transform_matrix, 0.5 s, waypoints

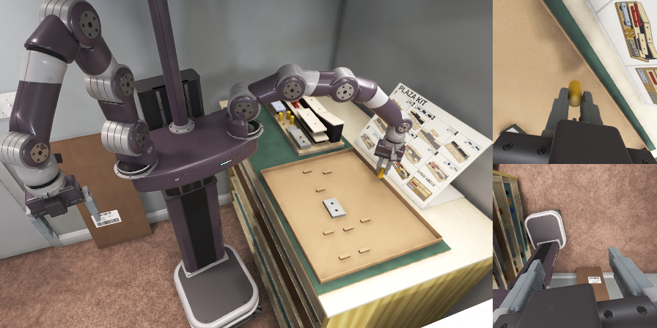R 246 -369 352, 0 0 -100, 0 -100 0, 94. L 309 668 104, 0 0 -100, 84 54 0, 20. Base. Camera 831 -204 919, -67 34 -66, 47 88 -2
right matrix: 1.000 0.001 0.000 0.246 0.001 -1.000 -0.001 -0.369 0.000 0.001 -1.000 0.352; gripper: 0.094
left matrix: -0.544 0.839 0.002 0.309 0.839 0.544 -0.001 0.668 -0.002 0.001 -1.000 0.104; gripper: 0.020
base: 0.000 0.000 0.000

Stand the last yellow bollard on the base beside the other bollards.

right matrix: 1.000 0.000 0.000 0.246 0.000 -1.000 -0.001 -0.369 0.000 0.001 -1.000 0.352
left matrix: -0.544 0.839 0.002 0.310 0.839 0.544 -0.001 0.668 -0.002 0.001 -1.000 0.105; gripper: 0.000
base: -0.046 0.008 0.000
